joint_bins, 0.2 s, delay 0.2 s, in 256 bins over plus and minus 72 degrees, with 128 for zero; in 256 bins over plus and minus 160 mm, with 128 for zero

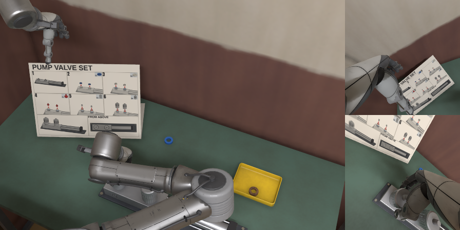R joints 61 72 -75 140 55 -81 97, 493 -234 116, -29 7 -95, 93 -20 -30, 59, tips 12 13 134, 26 88 135, 7 88 136, -11 43 71. L joints 112 33 -68 62 -102 88 -127, 695 -45 480, 0 0 -100, -100 0 0, 104, tips 9 10 133, 25 -112 135, 6 -113 135, -11 -113 131. Torso joints 730. Camera -149 -529 1227, 64 10 -76, 15 -99 -1

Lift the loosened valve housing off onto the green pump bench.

129 122 132 125 142 113 170 144 128 128 128 128 128 128 128 128 128 128 128 128 128 128 128 128 128 128 128 255 128 128 128 128 128 128 128 128 128 128 128 128 127
